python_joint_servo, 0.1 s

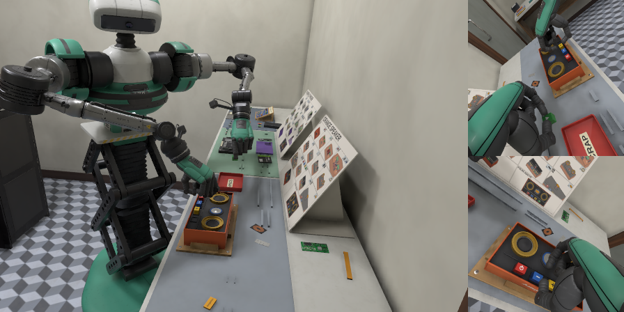R joints 96 34 -109 102 65 -42 40, 498 -10 888, -5 -1 -100, 76 65 -4, 10, tips 18 29 107, 18 64 108, 6 44 73, -10 41 64, -22 40 57. L joints 108 83 -117 131 74 -41 13, 407 210 931, 0 0 -100, -77 64 0, 3, tips 17 -34 106, 18 -59 109, 7 -45 63, -10 -43 56, -22 -42 51. Torso joints 277. Base. Camera 1156 -486 1347, -68 63 -37, 66 75 5
right.servo_j([1.681, 0.601, -1.910, 1.780, 1.139, -0.730, 0.707])
right.gripper.move(0.010)
right.move_thumb(0.018, 0.029, 0.107)
right.move_index(0.018, 0.064, 0.108)
right.move_middle(0.006, 0.044, 0.073)
right.move_ring(-0.010, 0.041, 0.064)
right.move_little(-0.022, 0.040, 0.057)
left.servo_j([1.886, 1.445, -2.046, 2.280, 1.286, -0.724, 0.220])
left.gripper.move(0.003)
left.move_thumb(0.017, -0.034, 0.106)
left.move_index(0.018, -0.059, 0.109)
left.move_middle(0.007, -0.045, 0.063)
left.move_ring(-0.010, -0.043, 0.056)
left.move_little(-0.022, -0.042, 0.051)
torso.move(0.277)
base.move(0.000, 0.000, 0.000)

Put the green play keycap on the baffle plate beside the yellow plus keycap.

right.servo_j([1.711, 0.609, -1.899, 1.796, 1.178, -0.751, 0.692])
right.move_thumb(0.018, 0.030, 0.107)
right.move_index(0.018, 0.063, 0.107)
right.move_middle(0.006, 0.044, 0.074)
right.move_ring(-0.010, 0.041, 0.066)
right.move_little(-0.021, 0.040, 0.058)
left.servo_j([1.885, 1.443, -2.046, 2.279, 1.286, -0.724, 0.220])
left.gripper.move(0.000)
left.move_thumb(0.018, -0.038, 0.104)
left.move_index(0.019, -0.054, 0.107)
left.move_middle(0.007, -0.044, 0.064)
left.move_ring(-0.011, -0.042, 0.056)
